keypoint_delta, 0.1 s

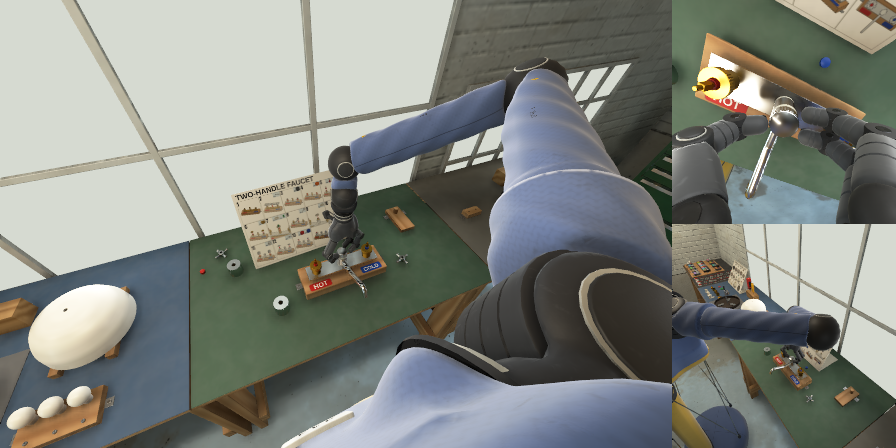R 21 724 566, -1 100 0, 72 1 70, 37, tips 0 -30 159, 15 29 160, -15 29 160. Base. Camera 844, 0 71 70, 100 0 0

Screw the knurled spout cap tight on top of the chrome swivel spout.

R500500500504500503498500496t500501500i500499500m500498500 B500500500
